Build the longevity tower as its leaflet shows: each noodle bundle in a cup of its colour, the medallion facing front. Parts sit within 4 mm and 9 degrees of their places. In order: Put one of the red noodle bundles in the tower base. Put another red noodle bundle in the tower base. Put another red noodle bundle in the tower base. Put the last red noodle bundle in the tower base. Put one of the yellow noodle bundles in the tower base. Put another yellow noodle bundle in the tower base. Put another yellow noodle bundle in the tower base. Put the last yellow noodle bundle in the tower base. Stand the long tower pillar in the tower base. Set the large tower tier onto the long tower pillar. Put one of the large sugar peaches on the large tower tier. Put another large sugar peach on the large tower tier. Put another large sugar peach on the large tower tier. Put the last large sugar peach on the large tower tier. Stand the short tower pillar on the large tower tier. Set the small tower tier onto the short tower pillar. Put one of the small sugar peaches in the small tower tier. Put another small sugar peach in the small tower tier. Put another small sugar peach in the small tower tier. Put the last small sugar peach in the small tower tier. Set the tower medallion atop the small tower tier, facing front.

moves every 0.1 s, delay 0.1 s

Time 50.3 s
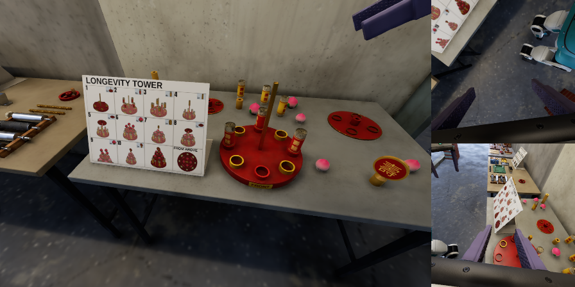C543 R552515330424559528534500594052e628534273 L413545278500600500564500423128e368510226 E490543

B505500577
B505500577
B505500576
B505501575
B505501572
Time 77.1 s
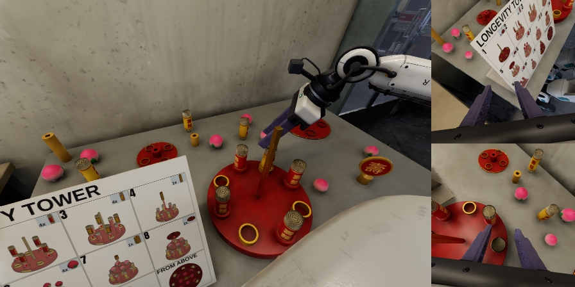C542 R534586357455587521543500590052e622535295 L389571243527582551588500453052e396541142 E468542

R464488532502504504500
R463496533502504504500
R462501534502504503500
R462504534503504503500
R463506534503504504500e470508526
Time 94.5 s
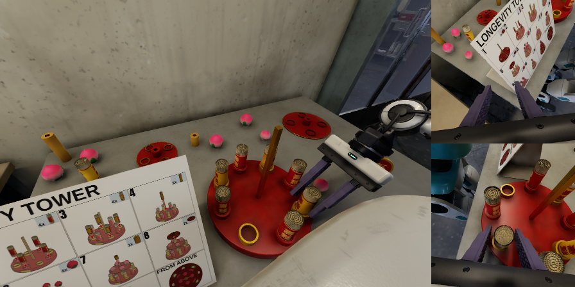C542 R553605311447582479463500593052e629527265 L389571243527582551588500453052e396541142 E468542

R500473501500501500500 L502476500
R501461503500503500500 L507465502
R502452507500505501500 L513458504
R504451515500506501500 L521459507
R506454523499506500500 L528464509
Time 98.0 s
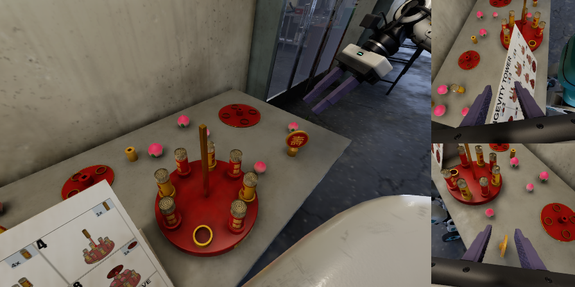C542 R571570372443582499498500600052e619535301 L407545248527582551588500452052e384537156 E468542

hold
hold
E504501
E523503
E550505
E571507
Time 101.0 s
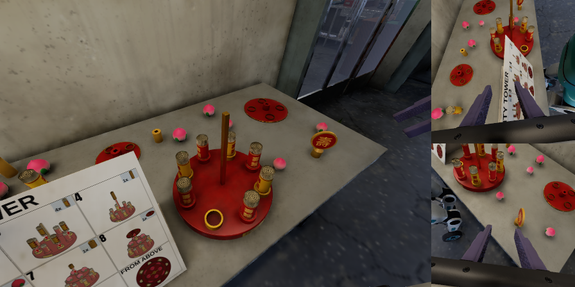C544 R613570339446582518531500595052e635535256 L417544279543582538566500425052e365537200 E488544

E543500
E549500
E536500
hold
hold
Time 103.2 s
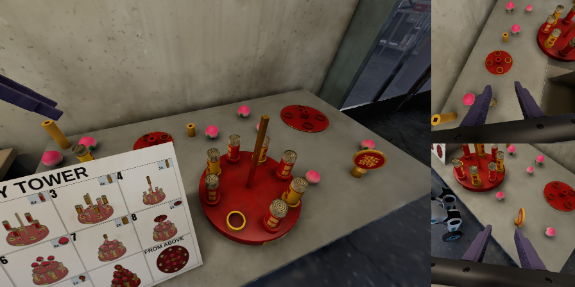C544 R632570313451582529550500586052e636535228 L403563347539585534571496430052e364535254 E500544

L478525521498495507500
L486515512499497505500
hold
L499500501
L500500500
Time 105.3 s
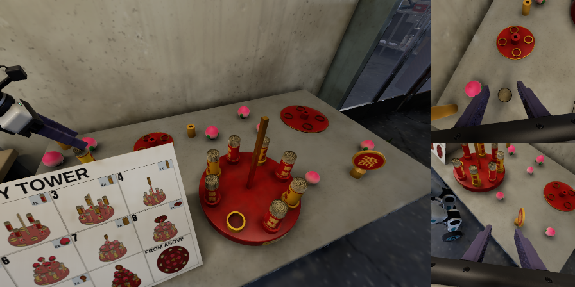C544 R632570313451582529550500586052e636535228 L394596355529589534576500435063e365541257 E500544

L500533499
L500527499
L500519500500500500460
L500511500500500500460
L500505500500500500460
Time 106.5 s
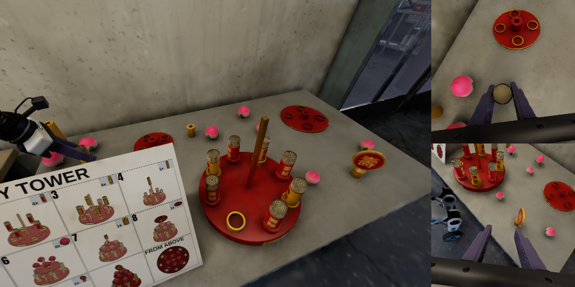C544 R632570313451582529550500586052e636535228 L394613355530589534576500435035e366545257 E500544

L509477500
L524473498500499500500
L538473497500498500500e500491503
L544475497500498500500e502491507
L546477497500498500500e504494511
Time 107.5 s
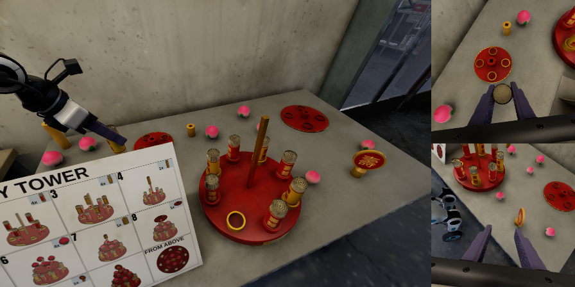C544 R632570313451582529550500586052e636535228 L431590352528589536580500440035e370539266 E500544

L546480491500498499500e515491523
L545479488500498499500e517490523
L545480486500498500500
L544479484500498500500
L543479481500498499500
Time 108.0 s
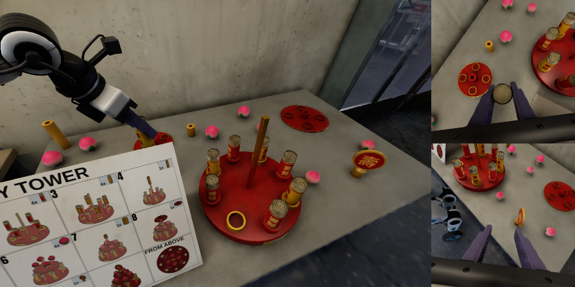C544 R632570313451582529550500586052e636535228 L456578346526589537582500443035e378533279 E500544

L541479478499498499500
L540479476499498500500
L539480474500498500500
L538481471500498500500e528477515
L537481470500498500500e530474513
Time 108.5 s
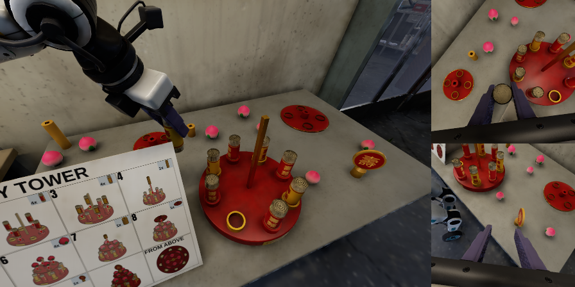C544 R632570313451582529550500586052e636535228 L479567333524589538585500447035e392524290 E500544

L536482469500498500500
L536485467500498499500
L536490467499498499500
L536502467499498500500
L534515470500498500500
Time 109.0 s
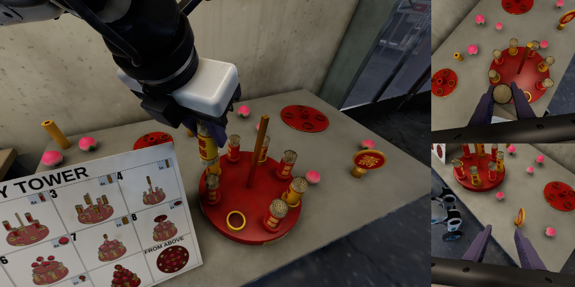C544 R632569313451582529550500586052e636535228 L499558315523589539587500451035e411511297 E500544

L527529476500498499500
L519540483500498499500
L511548490500498500500
L506549495499498500500
L503544497499498499500
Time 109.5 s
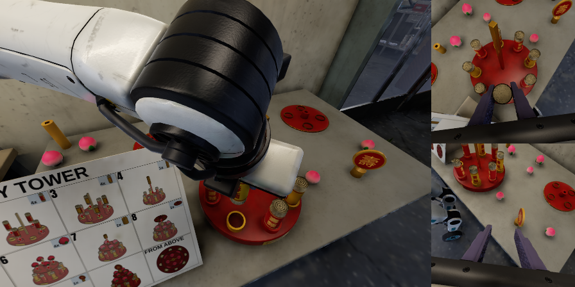C544 R632569313451582529550500586052e636535228 L512576303520589541589500455035e428513302 E500544

L500537499e506516505
L499528500
L499519500500500500500
L500510499
hold
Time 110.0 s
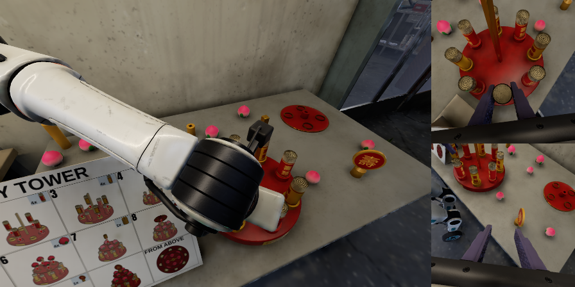C544 R632570313451582529550500586052e636535228 L513595303520589540590499457035e431522305 E500544

hold
hold
L500505502500499501500
L500510503
L500511502
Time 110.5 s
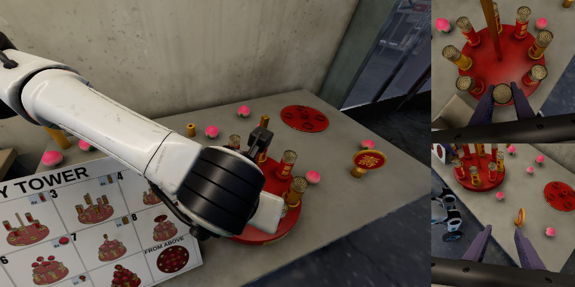C544 R632570313451582529550500586052e636535228 L513597303519589541590500457035e432522305 E500544

L500510500
L500511500
L500512500
L500509500
L500506500
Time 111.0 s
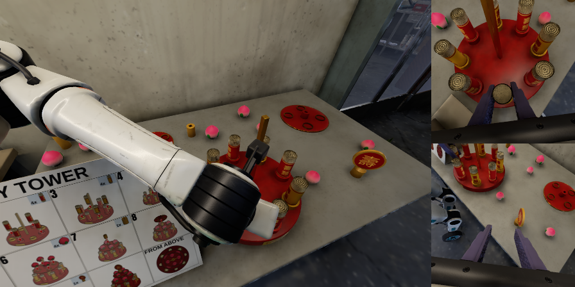C544 R632570313451582529550500586052e636535228 L513603304519589540591500457035e433526306 E500544

hold
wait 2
L500500499500500500517
hold
hold
L500500500
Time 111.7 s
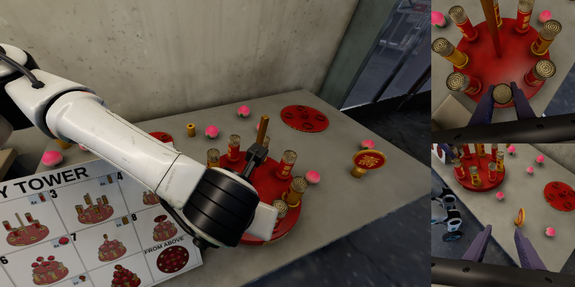C544 R632570313451582529550500586052e636535228 L513604303519589541590500457038e434527306 E500544

hold
hold
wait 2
L500488500
L500474500
L500461501501498500500e496475495
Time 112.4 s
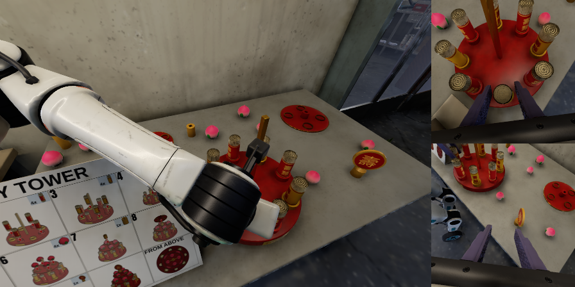C544 R632570313451582529550500586052e636535228 L513601303519589541590500457052e433526306 E500544

L499452501502497500509e498469492
L499448501502496499500
L498448503502496499500
L494449507502496500500
L489451510502496500500
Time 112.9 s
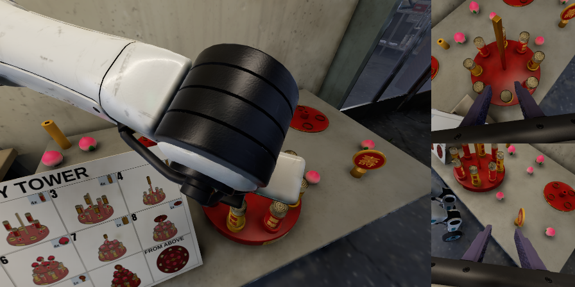C544 R632570313451582529550500586052e636535228 L512573305518588545593500463060e431512302 E500544

L481457516502497499500
L474464522502497499500
L468475528502496500500
L463485532502496500500
L461496534502496499500
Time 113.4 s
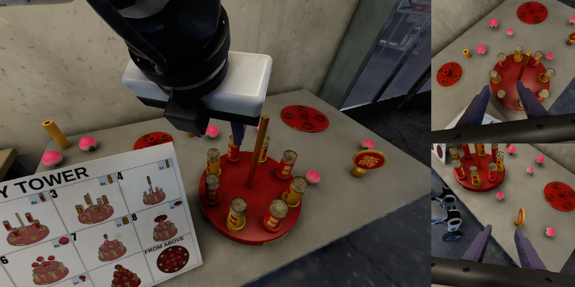C544 R632570313450582529550500586052e636535228 L499554316516586549595500469061e417505296 E500544

L460503534502496500500
L460507534502496500500
L461509533503496500500
L461511533503496500500e470514485
L460511533502496500500
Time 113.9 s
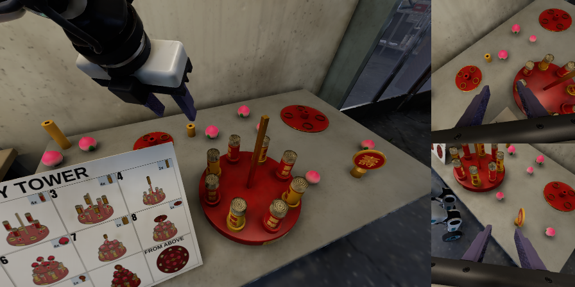C544 R632570313450582529550500586052e636535228 L477556335513584553597500476061e397515291 E500544

L460509533502496500500
L459510532503496500500
L458511529503496500500
L457510528502496499500
L456510526502496499500
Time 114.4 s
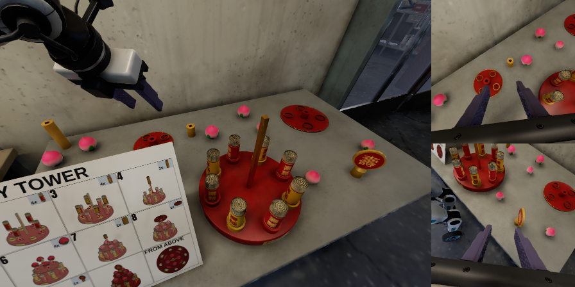C544 R632570313451582529550500586052e636535228 L454562353510582557599500483061e383524282 E500544

L455510524503496500500
L454510522503497500500
L453510520502496500500e486508482
L452510519502496500500e488506483
L451510517503496500500e489506483
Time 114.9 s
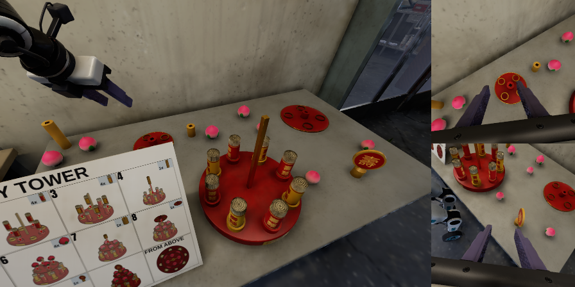C544 R632570313451582529550500586052e636535228 L428568366506579561600500490061e374530273 E500544

L450510514503496500500e489507482
L450510512502496500500
L450510511502496500500
L450510511502496501500
L450509511503496501500
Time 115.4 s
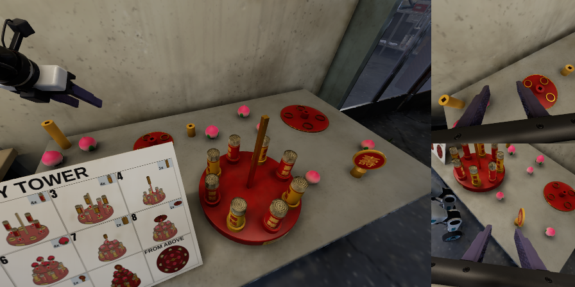C544 R632569313451582529550500586052e636535228 L400574374502577564600500497061e368534264 E500544

L450510511503496500500
L449510510502496500500
L449510510502496500500
L450511510503496500500
L451512510503497501500
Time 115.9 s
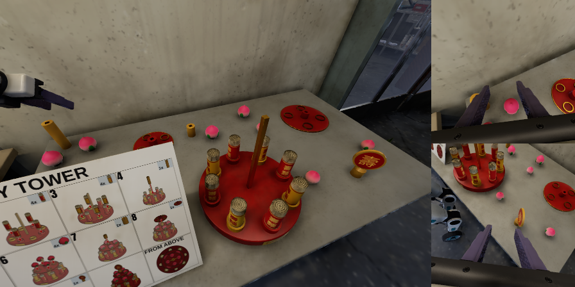C544 R632569313451582529550500586052e636535228 L372579380497574567600500505061e367537260 E500544

L457512509502497501500
L466513508502497500500
L478513505
L489513502501498501500
L496508501
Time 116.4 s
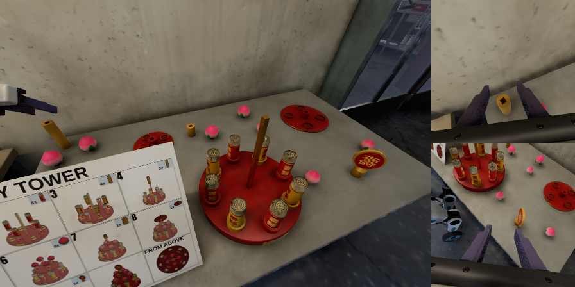C544 R632569313451582529550500586052e636535228 L353587384494572569600499509061e368540263 E500544

hold
hold
hold
L500511499499500500500e500499501
L499522499
L499528500
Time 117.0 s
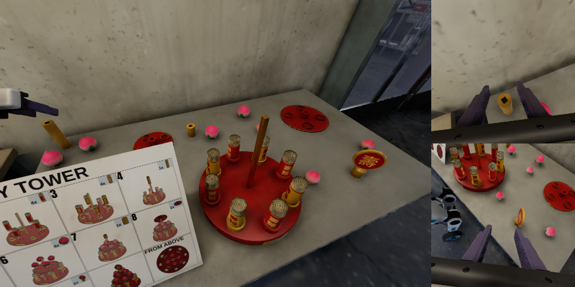C544 R632570313451582529550500586052e636535228 L352590384493572569600500510061e368541263 E500544

L500531500
L501525500
L500518500500500500460
L499510499500500500460
L500504499500500500460
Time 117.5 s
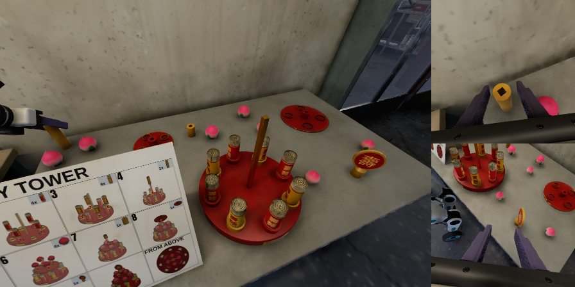C544 R632570313451582529550500586052e636535228 L352604384493572569600500510061e369545264 E500544

hold
L500501500500500500460
L499500500500500500467
L500500500
hold
hold
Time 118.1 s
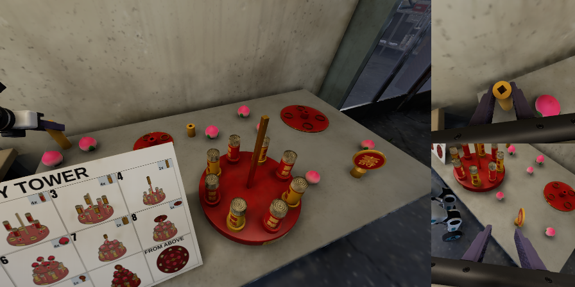C544 R632570313451582529550500586052e636535228 L352605384493572569600500510033e369545264 E500544

hold
L501487500
L505474499
L517465495500501500500
L530462491500503500500
L539465488
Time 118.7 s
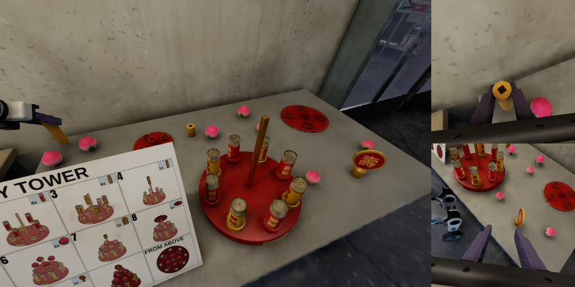C544 R632570313451582529550500586052e636535228 L356596383494572569600500509033e367542261 E500544

L545471487500502499500
L548476487500503499500
L549478486
L550480486499503500500e500493498
L550481486499503500500e501493502
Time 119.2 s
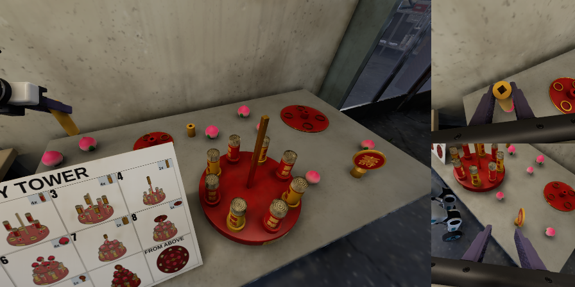C544 R632570313451582529550500586052e636535228 L380580375496572569600500505033e365539256 E500544

L550481486500503500500e502492504
L550481486e503494508
L550481485499502499500e506494514
L550482485499503499500e507494516
L550481486500503500500e508491517
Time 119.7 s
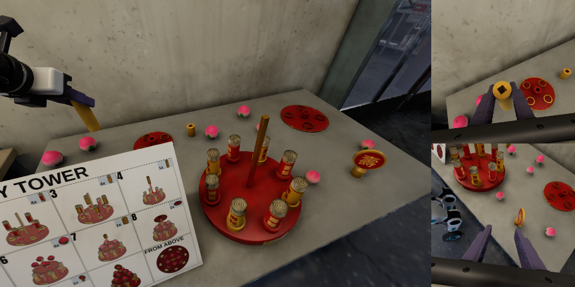C544 R632569313451582529550500586052e636535228 L408568367499572569600500501033e366535259 E500544

L550482486500503500500e511487520
L550481486e514487524
L550481486499502500500
L549482485499503500500
L549482485500503500500
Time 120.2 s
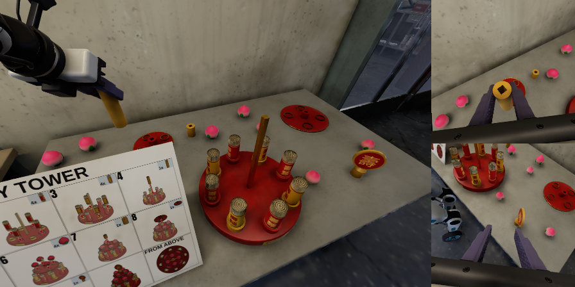C544 R632569313451582529550500586052e636535228 L436558358502572569600500496033e374528271 E500544

L549481486500502499500
L550481486500502499500e529478525
L550481485500503500500
L550481485500503500500
L549481486500502500500
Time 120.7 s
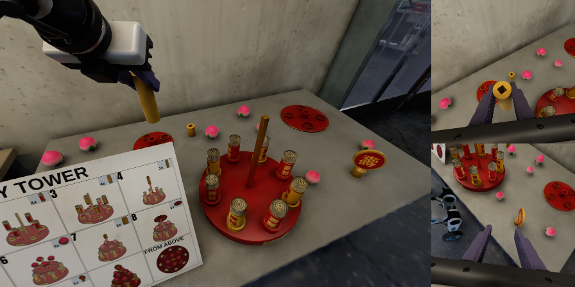C544 R632570313451582529550500586052e636535228 L463547350506572569600500492033e389518286 E500544

L549481486500502500500
L550481486500503499500
L550481485500503499500
L549481485501502500500e544477506
L549481486501502500500e544478502
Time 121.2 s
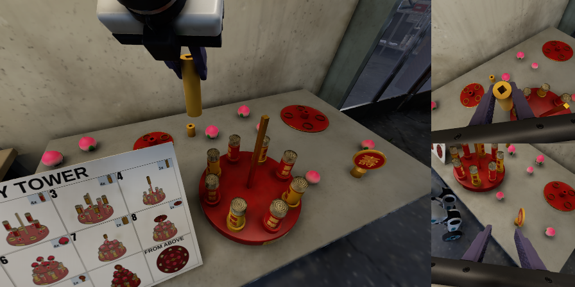C544 R632569313451582529550500586052e636535228 L491537341509573568599500487033e412506295 E500544

L550482486500503500500
L549483485500503499500
L544486487
L536491489501502499500
L524500493
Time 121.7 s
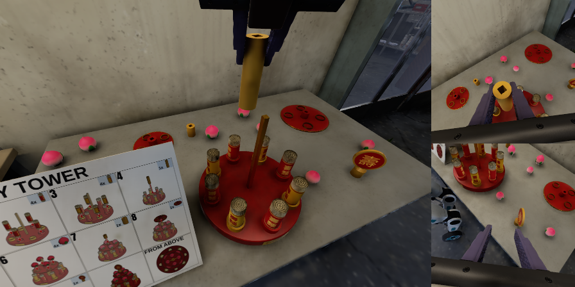C544 R632569313451582529550500586052e636535228 L518527333511572568599500484033e437496294 E500544

L513507497500501500500
L505506499500501500500
hold
hold
hold
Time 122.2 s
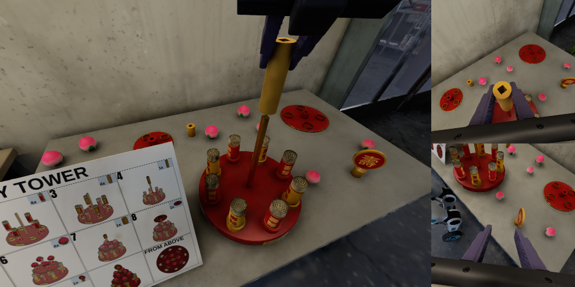C544 R632569313451582529550500586052e636535228 L525529331512572568598500482033e444496294 E500544

hold
L500505500
L500510500
L500512500
L500510500
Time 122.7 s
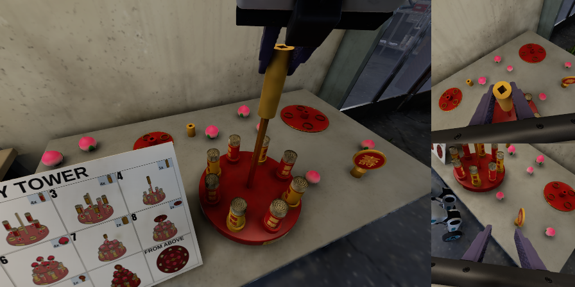C544 R632569313451582529550500586052e636535228 L525532331512572568598500482033e443497294 E500544

L500508500
L500508499
hold
L500501499
hold
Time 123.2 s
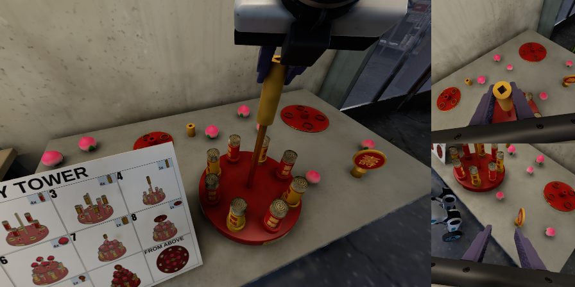C544 R632569313451582529550500586052e636535228 L525535331513572568598500482033e443498296 E500544

hold
L500509500
L500520500
L500529500
L500535499
L500538499
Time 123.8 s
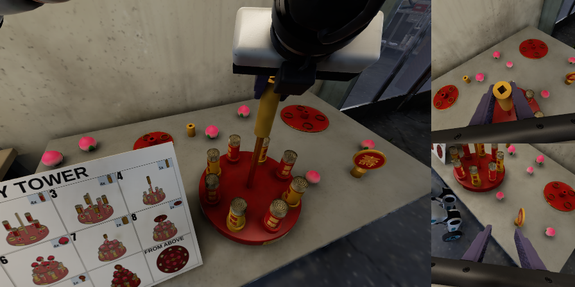C544 R632569313451582529550500586052e636535228 L525545331512572568598500482033e443502297 E500544

L500538499499501500500
L500538499
L500538499
L500538499
L500538499
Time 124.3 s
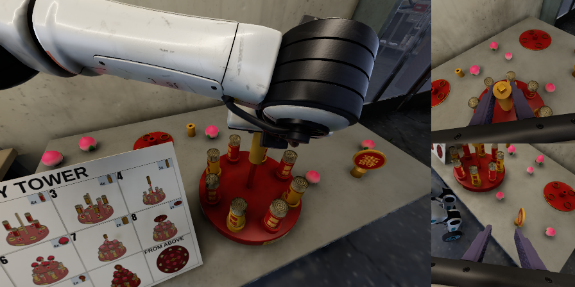C544 R632569313451582529550500586052e636535228 L525567331513572568598500481033e443511302 E500544

L500538499
L500539499e506515504
L500538499
L500536499
L500530499
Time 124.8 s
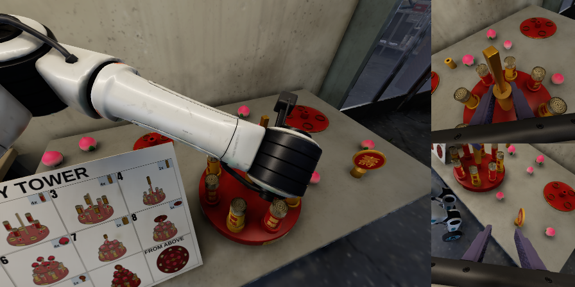C544 R632570313451582529550500586052e636535228 L525588331513572568598500482033e446521305 E500544

L500522499
L500513499
L500507499
hold
hold
L500502499499500500517
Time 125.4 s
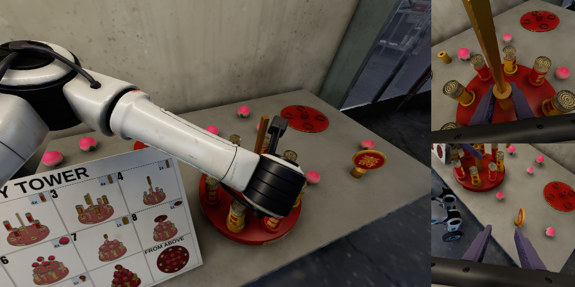C544 R632570313451582529550500586052e636535228 L525597331513572568598500481033e447527306 E500544

hold
hold
hold
hold
hold
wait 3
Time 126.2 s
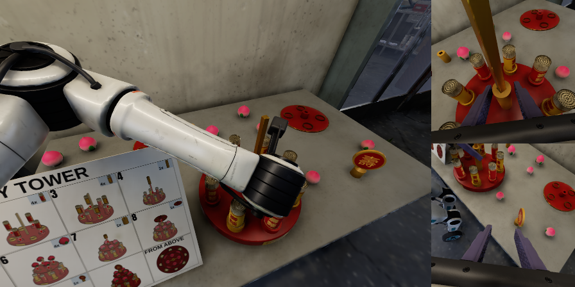C544 R632570313451582529550500586052e636535228 L525597330513573568598500481050e447527306 E500544

L500487501
L500473501
L500460500
L500452499
L500448499e496471492
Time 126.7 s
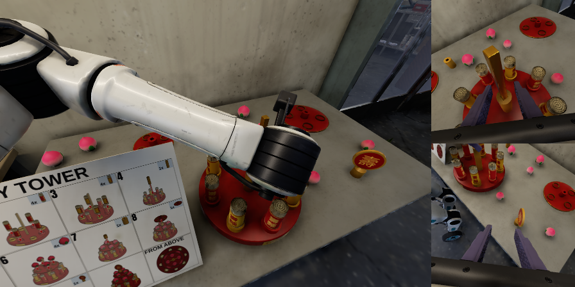C544 R632570313451582529550500586052e636535228 L525584331513573568598500481050e445522305 E500544

L500448500
L499448500
L498448500
L493448500
L487451499
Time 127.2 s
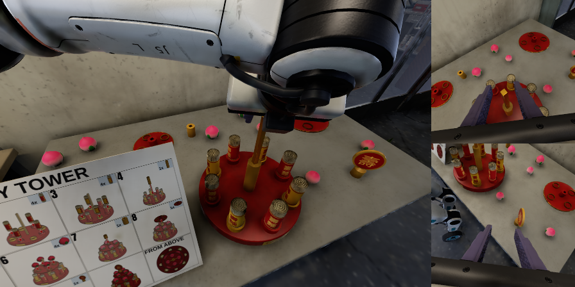C544 R632570313451582529550500586052e636535228 L524554330513573567598500481050e442508300 E500544

L477456497
L467462497
L459472496
L453483495
L449493495
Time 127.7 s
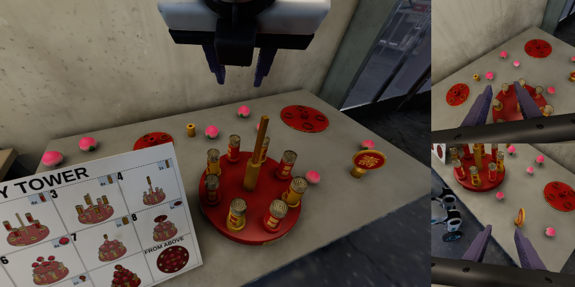C544 R632570313450582529550500586052e636535228 L507534328513572568598499481050e428500296 E500544

L448501495
L448507495500499501500
L448509495
L448510494e451518477
L448510494e452520472
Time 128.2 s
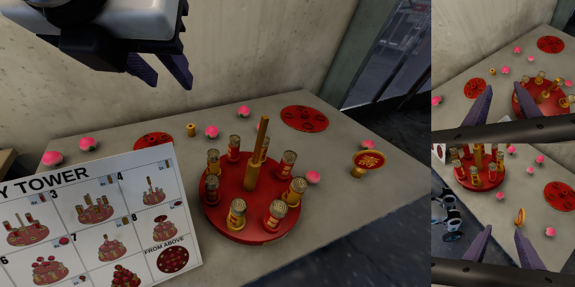C544 R632570313450582529550500586052e636535228 L478535326513572568598500481050e400506289 E500544

L449509495e454523468
L449509495
L448509494
L448509494
L448509494
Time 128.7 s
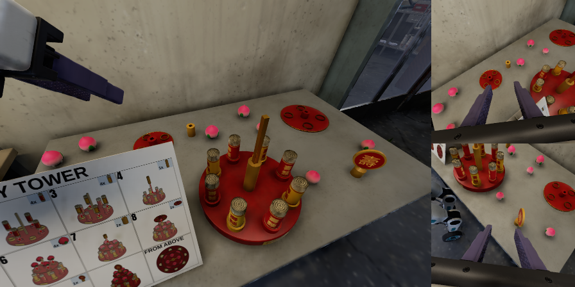C544 R632569313450582529550500586052e636535228 L449540323513572568598500481050e374520269 E500544

L449509494
L449509495
L449509495
L449510494
L450511494
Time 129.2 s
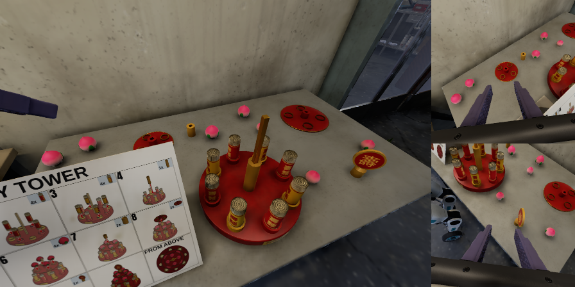C544 R632569313450582529550500586052e636535228 L420545320513572568598500481050e361534238 E500544

L456511495
L464511497e504511468
L477513498e504509479
L488513499
L495508499
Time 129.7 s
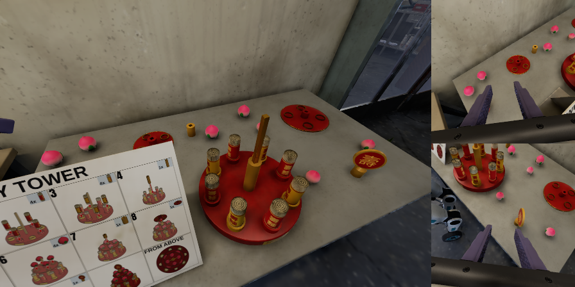C544 R632569313451582529550500586052e636535228 L401551318513572568598500481050e362541216 E500544

hold
hold
hold
B501500505
B505500519
R499500501 B509500537
